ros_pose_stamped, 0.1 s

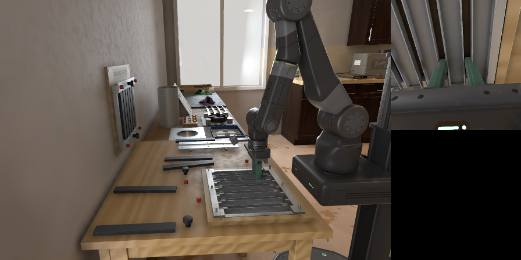R 346 -23 18, -1 0 -100, 1 -100 0, 32. Base. Camera 591 824 464, -2 -96 -29, -100 3 -3
pose: {position: {x: 0.3462, y: -0.0233, z: 0.0184}, orientation: {x: -1.000, y: -0.004, z: 0.003, w: 0.002}}
gripper: {position: 0.0320}
base: {forward: 0.0000, left: 0.0000, turn_left: 0.000}

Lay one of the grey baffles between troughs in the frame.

pose: {position: {x: 0.3465, y: -0.0233, z: 0.0212}, orientation: {x: -1.000, y: -0.005, z: 0.002, w: 0.001}}
gripper: {position: 0.0440}
base: {forward: 0.0000, left: 0.0001, turn_left: 0.000}
